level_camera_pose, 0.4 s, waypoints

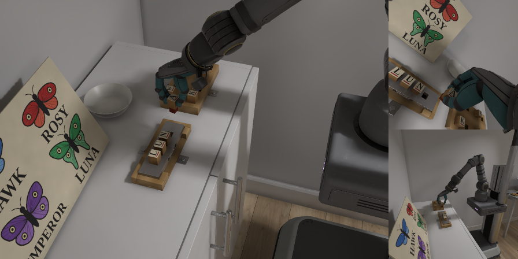R -50 625 735, 0 100 1, -88 0 47, 15, tips 13 26 104, 18 53 105, 3 53 105. Base. Camera 728, -1 70 72, 100 1 0
R487656434500600501412500547015t500500500i500500500m500500500 B500500500

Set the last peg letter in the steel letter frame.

R485663427500600499405501531000t501517494i499489496m500494497
